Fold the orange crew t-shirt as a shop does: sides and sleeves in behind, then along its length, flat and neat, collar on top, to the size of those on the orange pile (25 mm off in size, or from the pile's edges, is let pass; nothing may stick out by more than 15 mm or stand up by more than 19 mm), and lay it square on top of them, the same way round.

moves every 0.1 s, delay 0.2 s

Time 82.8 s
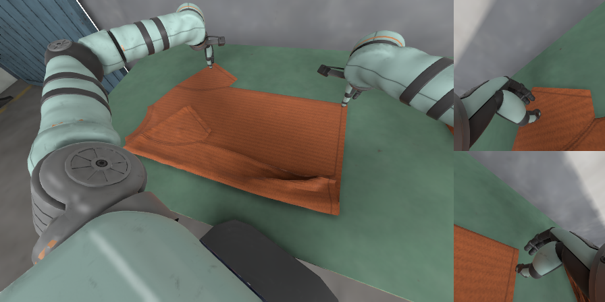C560 R574602344500600500573500568030t513518605i518560605m504561605e584550257 L470600407500600500496500400019t513474603i518445604m503441604e416546330 E538550

R501504503500502500500 L499505517501505500500
R501504502501502500500 L499505514501505500500
R501505501501503500500 L500505510
R502505500 L500506507500501500500
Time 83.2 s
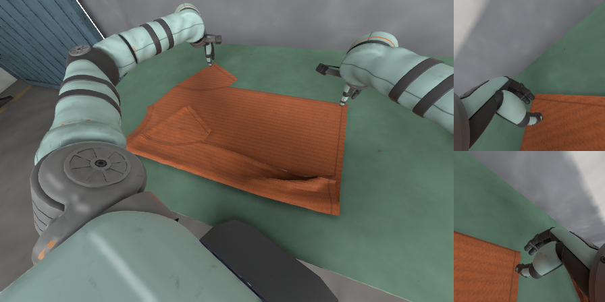C560 R575604346500600500575500566030t513518605i518560605m504561605e581552259 L469603415500600500490500401029t512481604i518440606m503439605e421550332 E538550

R501506499500502500500 L500507507500501500500
R501506499 L501508506
R501506499500501500500 L501508505501501500500
R501505499500502500500 L501506504
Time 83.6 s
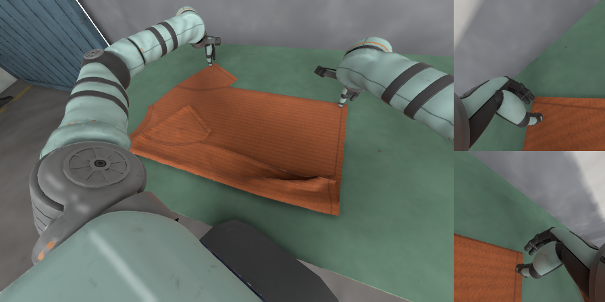C560 R576607347500600500577500563030t513518605i518560605m504561605e578554260 L469607419500600500488500401029t512481605i518440606m503439605e425554334 E538550

R500503498 L500504503500501500500
R500502498500502500500 L500502501500501500500
hold
L500498498
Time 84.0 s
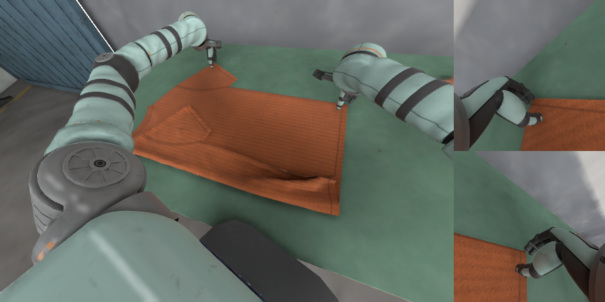C560 R576610347500600500579500562030t513518605i518560605m504561605e577555260 L469610421500600500486500401029t512481605i518440606m503439605e428556334 E538550

hold
hold
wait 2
R500497497
L500497498
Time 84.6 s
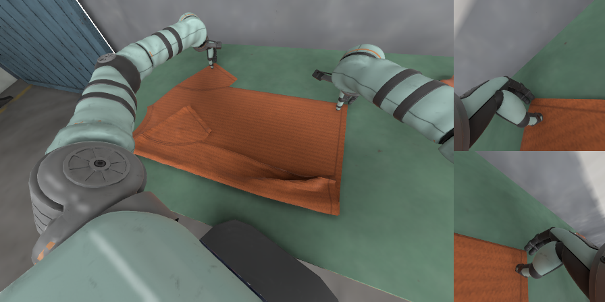C560 R576610347500600500579500561030t513518605i518560605m504561605e576555260 L469610421500600500486500401029t512481605i518440606m503439605e428556334 E538550

hold
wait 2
R500500498 L500499498
R501502498 L500502499
R501504498 L500504499
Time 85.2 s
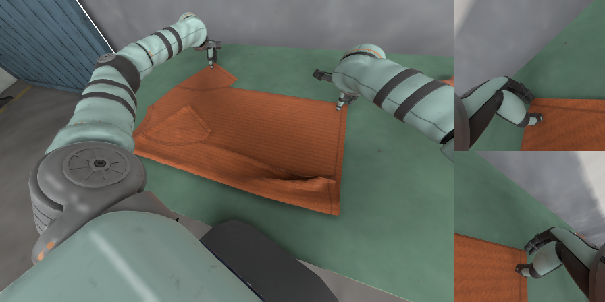C560 R576610347500600500580500561030t513518605i518560605m504561605e577555260 L469610421500600500486500401029t512481605i518440606m503439605e428556334 E538550

R500505498 L499505499
R500505498 L499505500
R501504498 L500504500
R500503498 L500504499
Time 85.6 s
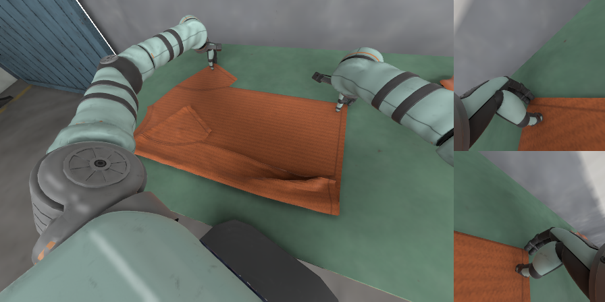C560 R576613347500600500580500561030t513518605i518560605m504561605e576556260 L469613422500600500486500401029t512482605i518440605m503439605e429557334 E538550

Li500498500
R500502499 L500503499t501500500
hold
hold
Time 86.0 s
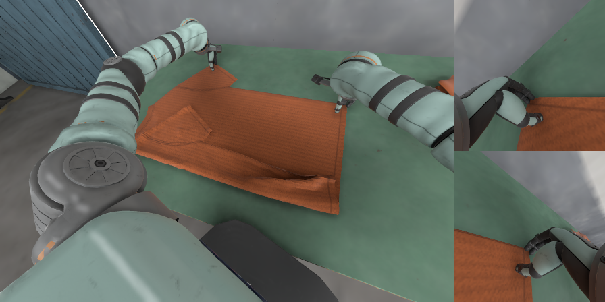C559 R577614348500600500580500561030t513518604i518560605m504561605e576557261 L469613423500600500486500401029t512482604i518440605m503439605e430558336 E538550

Li500498501
Rt499499500 L500502499
Li500497501
hold
Rm500501501 Lt501500500
R500501499i500501500
Li500496500
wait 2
Rt499500500i500499500m500499501 Lt501498500i500498501m500501500
Rt500507499i500495499m500498500 L500502498t501493499i500503500m500502499
R499502498t501519495i500488497m500494498 Lt502482496i500511498m500506498
Rt503532488i499480493m500490496 L499502497t503469489i499520494m500511497
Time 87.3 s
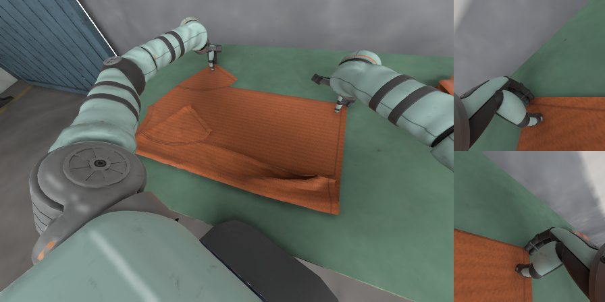C559 R577613348500600500580500561030t513518604i518560605m503560605e576557261 L469613423500600500486500401030t513482604i518439605m503440605e430558335 E538550

R499501497t505535482i499477490m500487495 Lt504464482i499525490m500514495
Rt504525487i499483493m500490497 L500500496t503474485m501512496
R499499497i500484493m500492498 L500499495t502486493i500513495m501507498
R498500496t504520489 L499500496t503491496i501512496m500503500
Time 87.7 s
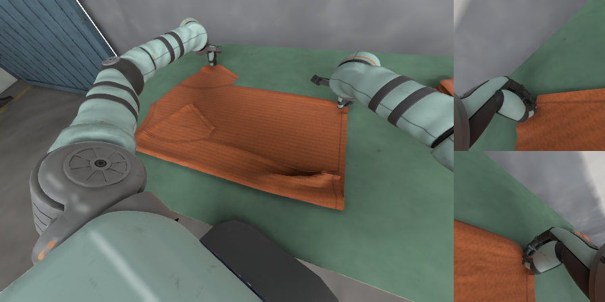C560 R576614347500600500579500561000t513538599i515548602m503550601e576557260 L469614422500600500486500401000t513457597i516453602m503452601e429558334 E538550

Rt504521488i501482492m501492498 L499501496t500517507i502492503m499494504
R499501498t502517491i494487495 Lt500515507i501494503
R498501498t502513494i493491497m501494499 L500502497t499513506m500496503
Ri496490496 L500502497i500499502m500500502
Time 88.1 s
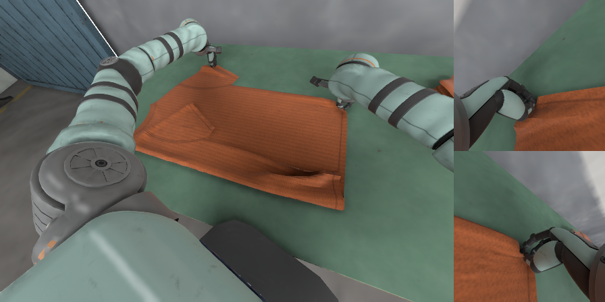C559 R575614347500600500580500561000t513541599i523544602m503548602e576557261 L469614421500600500486500401000t513462600i518452603m503452603e428557335 E538550

R499502498t504514493i498487495m500493498 L500503497t500499501i500498501m500499501
R499503498t505517491i499484493m501491497 L500503497t502484494i499508497m500504498
R498503498t505519489i499483492 L500503496t504471485i499517492m501509495
R499503497t507524484i501479488m501487494 Lt506466478i499522489m501512494
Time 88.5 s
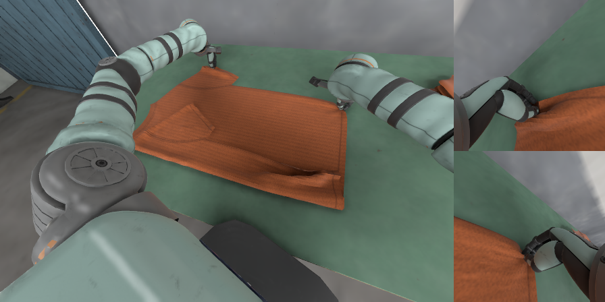C559 R575614347500600500580500561000t511541599i516545603m503548603e577557261 L469613421500600501486501401004t512467604i518450605m503451605e427557335 E538550

R499503497t507525483i500478487 L500501497t506473481
R499502498m501486493 L500502497
Rt507523485i499487492 Li499519490m500509496
R500498499i499491495 L500498499500500500500t501508505i500497503m499499503
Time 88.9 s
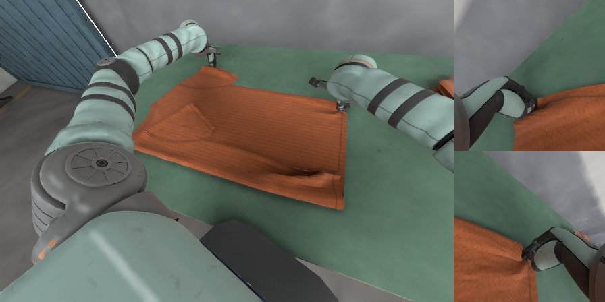C560 R574614346500600500579500561000t511544598i517535599m502548604e577557260 L469614420500600500486500401000t512456600i518455603m504455602e426557334 E538550

Lt501506505i500498503m499500503
Rm499485493 Li500500502m499501502
Ri499490494 Lt501499501i500504500m500504500
Lt501497500i500505500m500505500
